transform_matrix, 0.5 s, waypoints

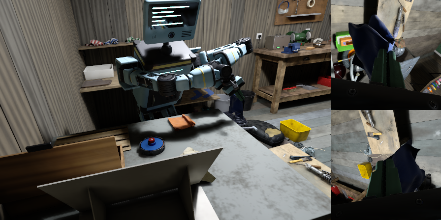R 501 278 121, 18 55 -82, -14 -81 -57, 3. L 395 301 117, 33 50 -80, 15 81 57, 2. Base. Camera 1261 -553 558, -83 38 -42, 44 89 -7
right matrix: 0.973 -0.145 0.181 0.501 -0.222 -0.807 0.548 0.278 0.067 -0.573 -0.817 0.121; gripper: 0.003
left matrix: -0.932 0.154 0.327 0.395 0.310 0.807 0.503 0.301 -0.186 0.570 -0.800 0.117; gripper: 0.002
base: 0.000 0.000 0.000

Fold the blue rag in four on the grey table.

right matrix: 0.972 -0.145 0.183 0.501 -0.223 -0.806 0.549 0.278 0.067 -0.574 -0.816 0.113; gripper: 0.001
left matrix: -0.933 0.154 0.326 0.395 0.310 0.806 0.504 0.301 -0.185 0.571 -0.800 0.110; gripper: 0.001
